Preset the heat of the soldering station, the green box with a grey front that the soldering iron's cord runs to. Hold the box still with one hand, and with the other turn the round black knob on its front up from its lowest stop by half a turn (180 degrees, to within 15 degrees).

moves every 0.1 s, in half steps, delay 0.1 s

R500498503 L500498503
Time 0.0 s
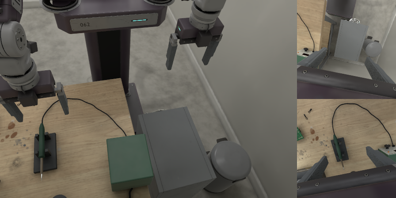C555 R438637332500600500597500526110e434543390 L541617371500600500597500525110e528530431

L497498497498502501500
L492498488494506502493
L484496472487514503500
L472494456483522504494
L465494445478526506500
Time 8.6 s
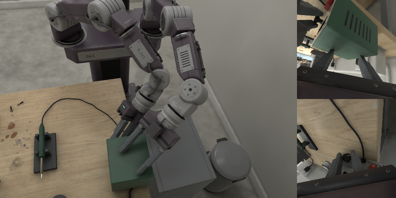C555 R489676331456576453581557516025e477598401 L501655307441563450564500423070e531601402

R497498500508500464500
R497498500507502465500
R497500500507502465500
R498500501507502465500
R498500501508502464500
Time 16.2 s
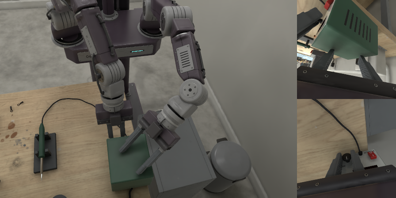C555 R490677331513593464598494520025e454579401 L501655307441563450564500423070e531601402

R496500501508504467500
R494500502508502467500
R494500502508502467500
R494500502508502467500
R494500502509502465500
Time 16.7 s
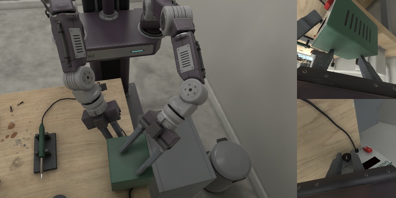C555 R491677331544585470590460518025e445578398 L501655307440563450564500423070e531601402

R496500501509502465500
R496500501508502469500
R496500501506502476500
R496498501504502483500
R496498501503502492500
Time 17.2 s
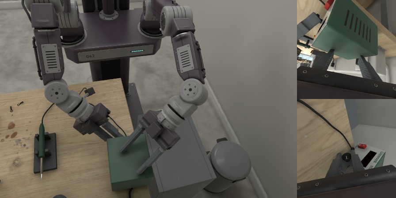C555 R491676331568569475573433515025e438583391 L501655307441563450564500423070e531601402

hold
hold
R496498501502500499510
hold
hold
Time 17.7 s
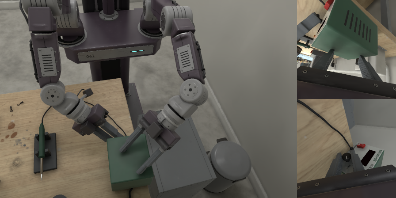C555 R491676331571566476570430514025e437584390 L501655307440563450564500423070e531601402

hold
R500498503500500500500
R499494511 L501502502
R494488521500500500519 L503488503500502497525
R486472539 L505460509
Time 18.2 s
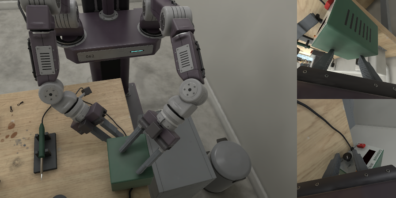C555 R490675332571566475570430514049e436583391 L501655307441564451564500423070e531601402

R478454554500500500540 L510434515499500498540
R477442559500500500540 L517428522
R481440554500500500526 L520434523
R486448542 L521448518
R489458530 L519462515
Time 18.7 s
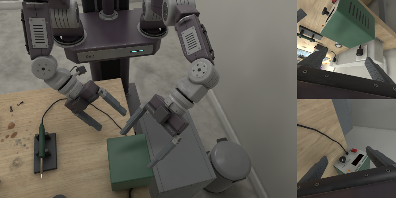C555 R484662345571566474570430513110e433571404 L504639311441564451564499423110e532594406

R494472521 L512476511
R498482513 L507484508
R499490508
hold
hold
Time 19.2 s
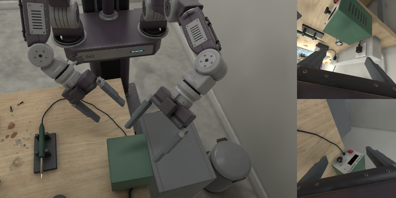C555 R483657349571566475570430513110e432567412 L507635312441564451564499423110e533592408

hold
hold
hold
R500498503 L501498504
R501498504
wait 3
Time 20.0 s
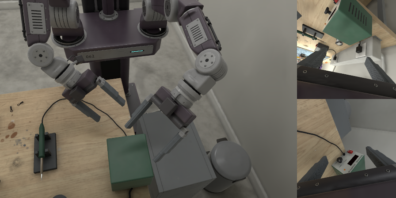C555 R483657349571566475570430513110e432567412 L507635312441564451564499423110e534592408

hold
hold
hold
hold
hold
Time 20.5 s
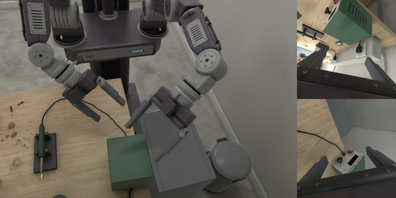C555 R483657349571566475570430513110e432567412 L507635312441564451564499423110e533592408

hold
hold
hold
hold
hold
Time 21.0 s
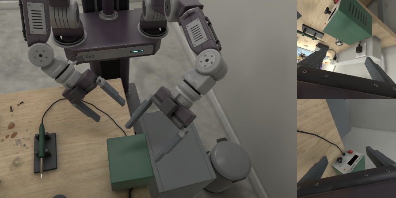C555 R483657349571566475570430513110e432567412 L507635312441564451564499423110e533592408

done
